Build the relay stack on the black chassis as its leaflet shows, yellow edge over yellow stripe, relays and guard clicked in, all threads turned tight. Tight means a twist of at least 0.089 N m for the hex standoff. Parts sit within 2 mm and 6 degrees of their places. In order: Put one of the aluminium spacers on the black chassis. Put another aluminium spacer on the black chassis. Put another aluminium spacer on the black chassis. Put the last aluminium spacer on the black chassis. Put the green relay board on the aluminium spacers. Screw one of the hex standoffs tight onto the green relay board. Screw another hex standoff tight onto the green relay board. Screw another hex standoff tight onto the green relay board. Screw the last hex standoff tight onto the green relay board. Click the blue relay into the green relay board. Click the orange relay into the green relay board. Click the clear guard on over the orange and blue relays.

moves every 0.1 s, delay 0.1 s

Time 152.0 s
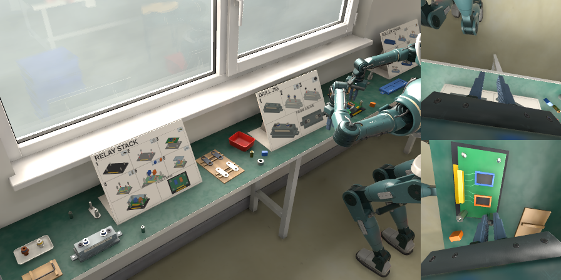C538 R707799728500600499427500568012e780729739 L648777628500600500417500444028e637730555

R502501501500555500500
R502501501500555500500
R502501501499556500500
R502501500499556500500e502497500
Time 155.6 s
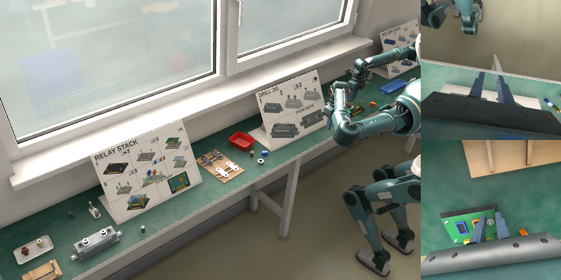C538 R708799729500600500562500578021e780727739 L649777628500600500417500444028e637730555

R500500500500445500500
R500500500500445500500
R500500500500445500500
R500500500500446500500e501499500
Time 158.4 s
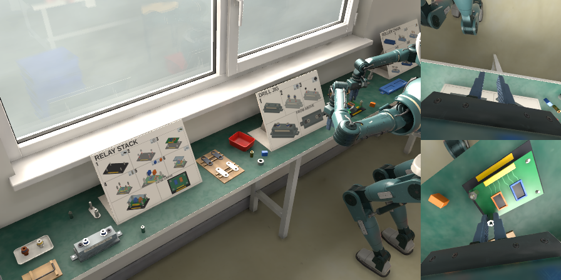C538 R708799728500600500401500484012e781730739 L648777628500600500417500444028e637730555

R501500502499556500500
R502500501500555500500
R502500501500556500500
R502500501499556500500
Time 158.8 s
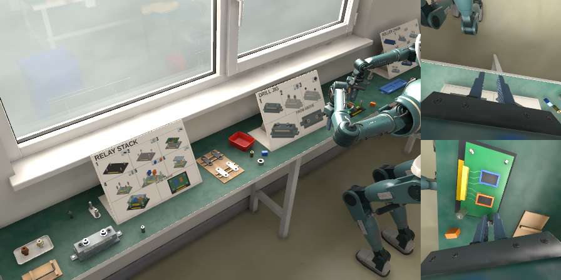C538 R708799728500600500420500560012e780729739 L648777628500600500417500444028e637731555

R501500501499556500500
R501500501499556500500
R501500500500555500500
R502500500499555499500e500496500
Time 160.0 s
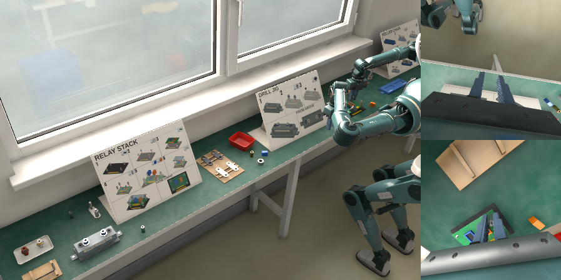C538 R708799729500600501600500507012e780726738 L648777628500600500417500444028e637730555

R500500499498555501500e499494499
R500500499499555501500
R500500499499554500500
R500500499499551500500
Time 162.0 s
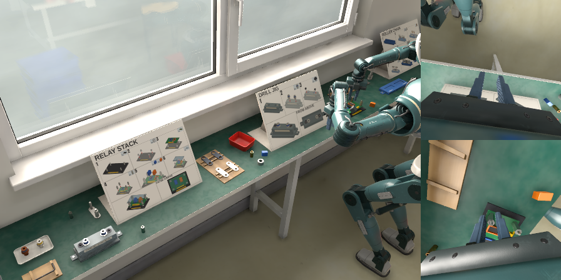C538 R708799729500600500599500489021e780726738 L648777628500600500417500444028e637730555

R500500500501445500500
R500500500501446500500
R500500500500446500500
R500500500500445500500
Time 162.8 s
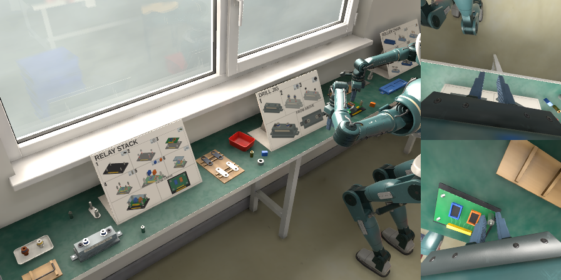C538 R708799729500600500507500600021e780728739 L649777628500600500417500444028e637730555

R500500500500445500500
R500500500500446500500
R500500500500446500500
R500500500500445500500
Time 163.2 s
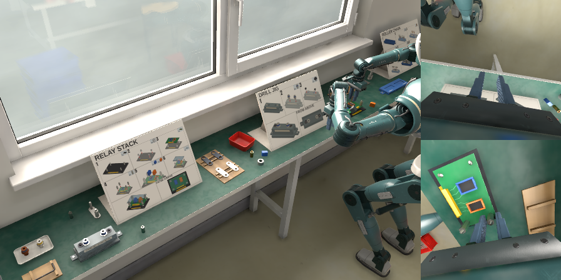C538 R708799729500600500433500574021e780730739 L648776628500600500417500444028e637730555

R501500500500445500500e501498500
R501500500501446500500
R500500500501445500500
R500500500500445500500
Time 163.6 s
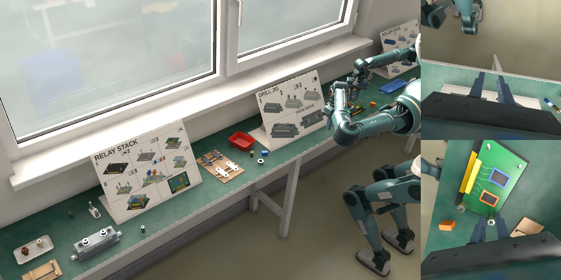C538 R708799729500600500400500503021e781730739 L648776628500600500417500444028e637730555

R500500500500446500500
R500500500500446500500
R500500500500449500500
R500500500501467500500
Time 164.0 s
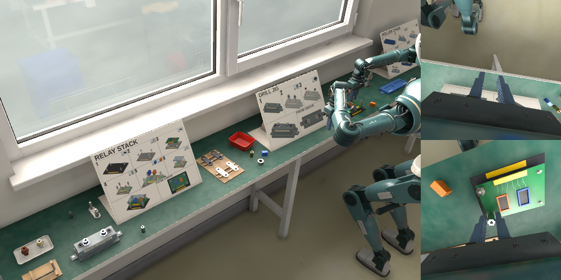C538 R708799729500600499428500430021e781731739 L649777628500600500417500444028e637730555

R500500500
hold
R500500500500500500479
hold
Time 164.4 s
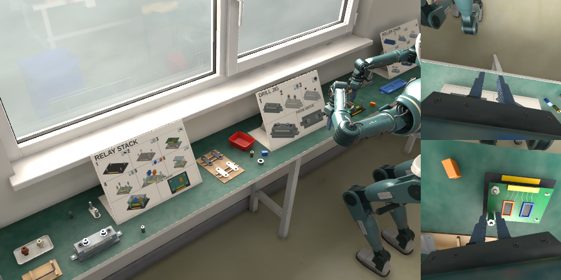C538 R708799729500600500443500418021e781731739 L648777628500600500417500444028e637730555

hold
R500500501
R500500501500504500500
R500500501500522500500e500497500
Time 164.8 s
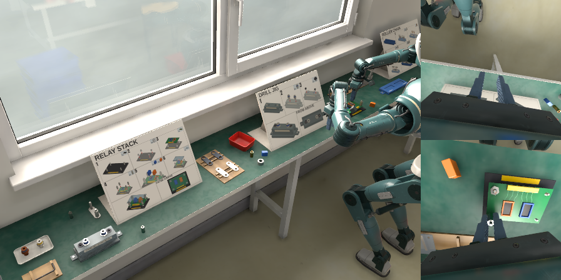C538 R708799729500600500443500418012e781731739 L649777628500600500417500444028e637730555

R500500501499542500500
R500500501499552500500
R500500501499554500500e501498500
R500500501499554500500
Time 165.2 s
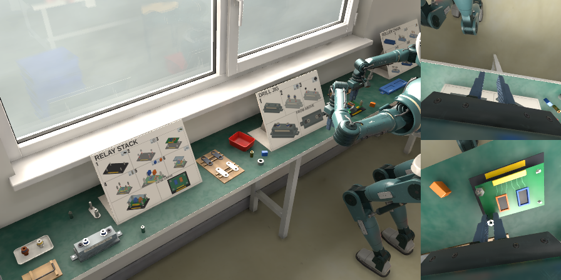C538 R708799729500600500407500464012e781730739 L648777628500600500417500444028e637730555

R500500501499554500500
R501500501499554500500
R501500501500554500500e502497500
R501500501500554500500
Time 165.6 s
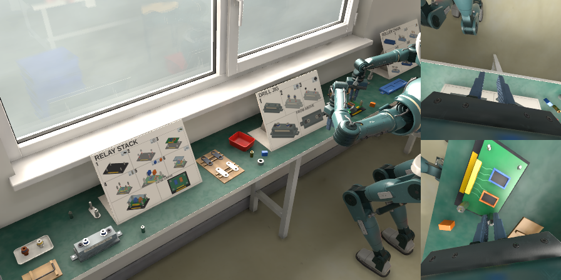C538 R708799729500600499408500540012e780730739 L648777628500600500417500444028e637730555

R501500501500554500500
R501500501500554500500e501497500
R501500501500554500500
R501500501500554500500
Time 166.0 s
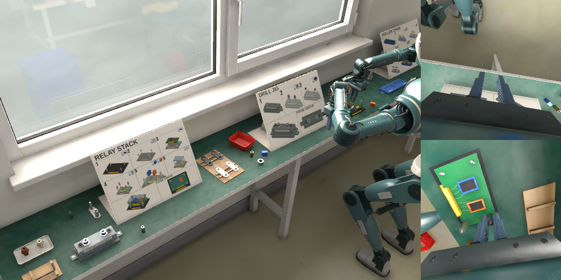C538 R708799729500600500464500593012e780729739 L648776628500600500417500444028e637730555

R501500501499554500500e502497500
R501500501499555500500
R501500501500554500500
R501500500500554500500
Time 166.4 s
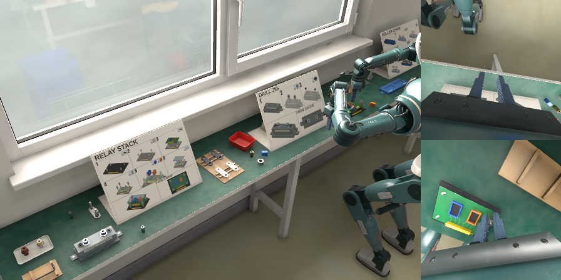C538 R708799729500600500541500591012e780728739 L648777628500600500417500444028e637730555

R501500500499554500500e499494499
R501500500499554500500
R501500500499554500500
R501500500499554500500
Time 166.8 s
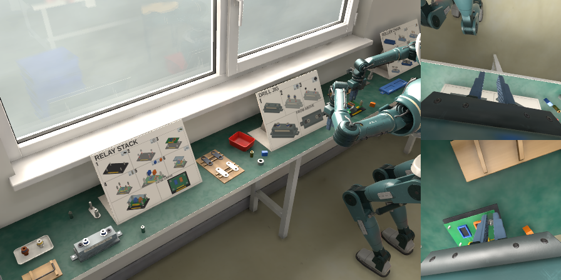C538 R708799729500600500593500536012e780726738 L648777628500600500417500444028e637730555

R501500500499554500500
R501500500499554500500
R500500500499550500500
R500500500500533500500
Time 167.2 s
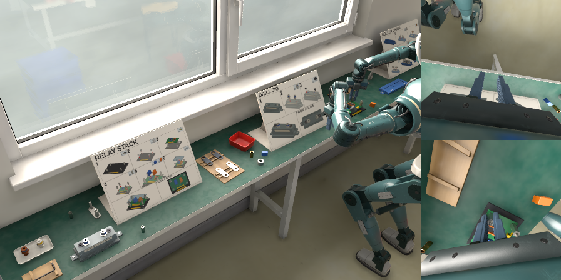C538 R708799729500600500588499453013e780726738 L648776628500600500417500444028e637730555

hold
hold
R500501500500501501500
hold
hold
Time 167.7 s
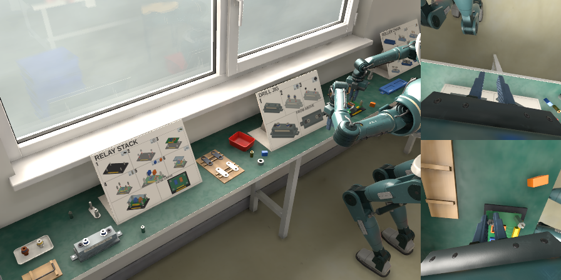C538 R708799729500600500582500443013e780725738 L649776628500600500417500444028e637730555

R500501500500501500515
hold
hold
hold
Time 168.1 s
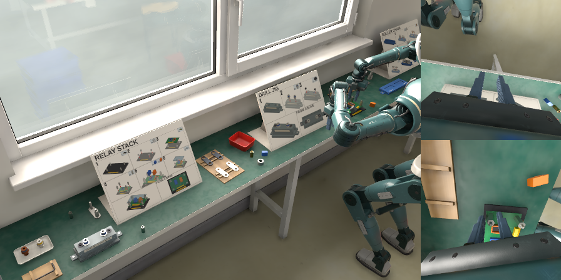C538 R708800729500600500582500443028e780726738 L649777628500600500417500444028e637730555

R500499500
R500495500
R500490500
R500482500
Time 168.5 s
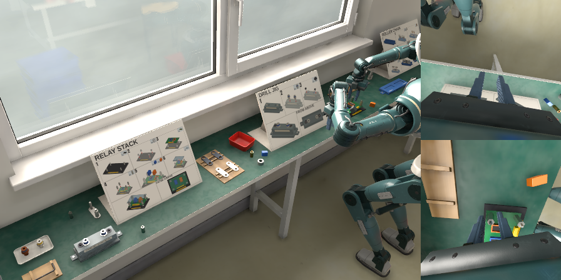C538 R708798729500600500582500443028e780725738 L648777628500600500417500444028e637730555

R499476499500497500500
R495474490500481500500
R490477481500464500500e491489496
R487482476500455500500e486490495
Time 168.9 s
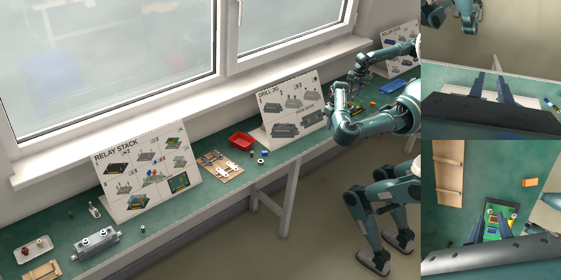C538 R706787725500600500594500466028e779720737 L649777628500600500417500444028e637730555

R487486476500453500500
R487488476501453500500
R487489476501453500500
R487488476500453500500
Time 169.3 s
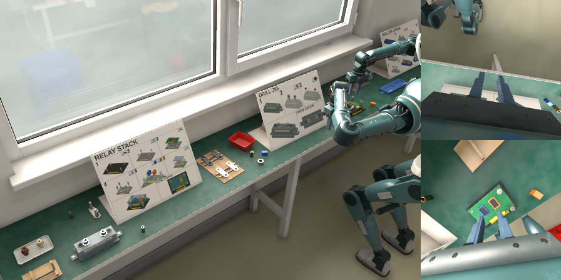C538 R700782715500600500594500535028e772718735 L649777628500600500417500444028e637730555

R487489476500453500500
R487490477500456500500
R488491480500461500500
R492493486500471500500
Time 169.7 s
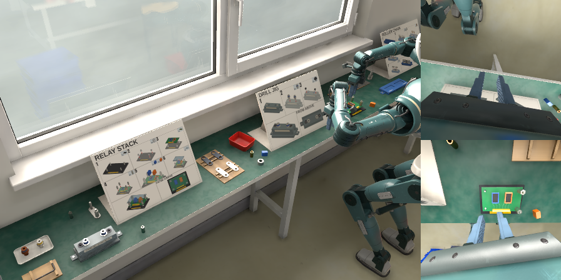C538 R695777705500600500554500584028e764718732 L648777628500600500417500444028e637730555

R495495491500481500500
R498498495500491500500
hold
R500500500
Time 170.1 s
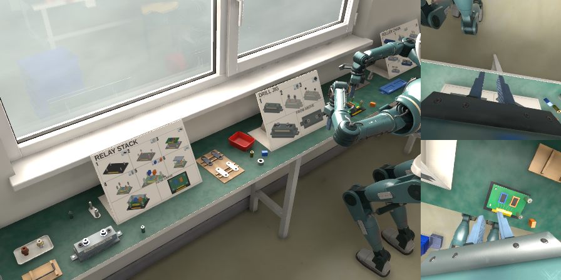C538 R694776702500600500538500592028e762718731 L649777628500600500417500444028e637730555

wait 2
B500501500
B500502500
B500503500
B500504500
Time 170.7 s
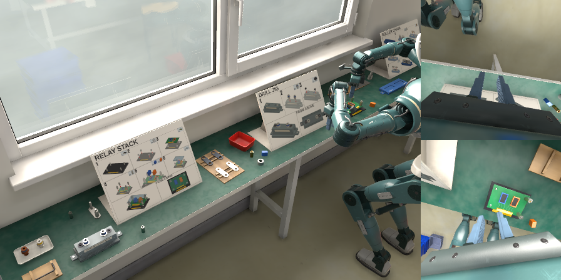C538 R693776702500600500539500592028e762718731 L648777628500600500417500444028e636730555

B500506500
B500507500
B500508500
B500509500
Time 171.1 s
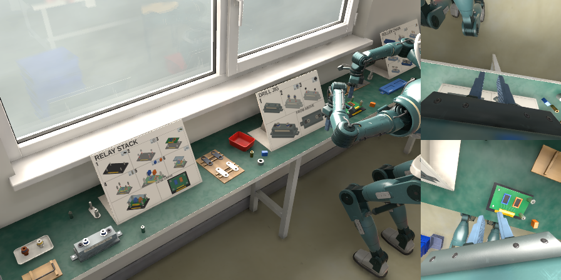C538 R691776700500600500539500592028e760718729 L646777626500600500417500444028e634730553

B500511500
B501512500
B501513500
B500514500
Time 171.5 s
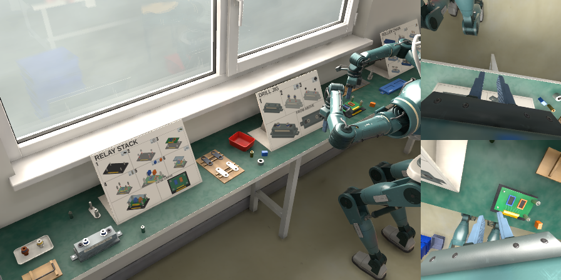C538 R687776698500600500539500592028e755718726 L642777623500600500417500444028e630730550

B500516500
B500517500
B500518500
B500518500
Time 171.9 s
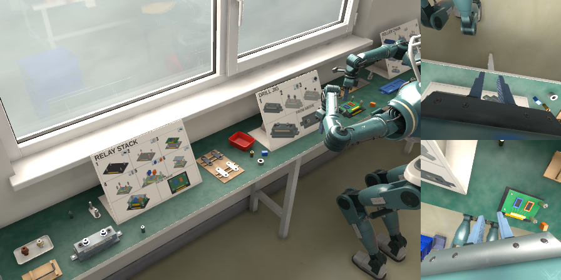C538 R681776693500600500539500592028e750718722 L636777619500600500417500444028e624730546

B501520500
B501521500
B500522500
B500523500
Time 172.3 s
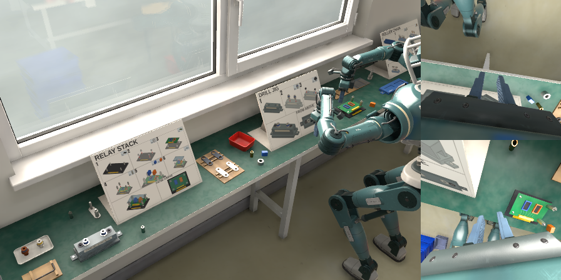C538 R674776688500600500539500592028e743718716 L629777614500600500417500444028e617730541

B500525500
B501526500
B501527500
B501527500
